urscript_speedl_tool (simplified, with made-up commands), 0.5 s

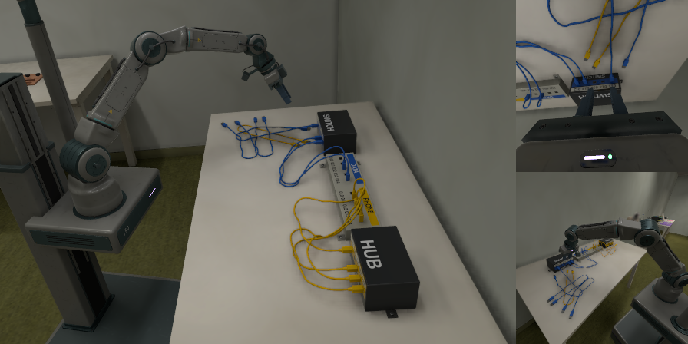R 52 642 1477, 46 89 -3, 3 1 100, 30. Base. Camera 816, -4 54 84, 100 8 0

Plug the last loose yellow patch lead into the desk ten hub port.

speedl(in_tool([0.054, -0.060, 0.170, 0.33, 0.08, 0.72]), a=5)
rq_move(186)
set_base([-0.003, 0.000, -0.001])
